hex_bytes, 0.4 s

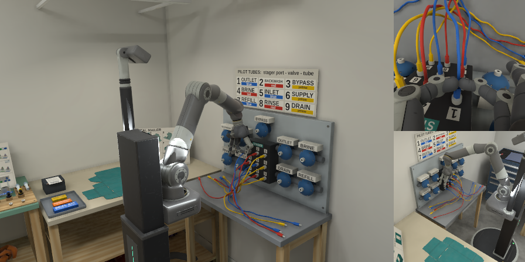R 258 564 1764, 19 98 -5, -58 15 80, 0, tips 0 -13 158, 30 95 176, 0 8 160, -30 94 176. Base. Camera 810, -1 23 97, 100 4 0

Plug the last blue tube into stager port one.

8B87FB7DA800800800F7880071385C80093874780096C89C80092B7548078007FE
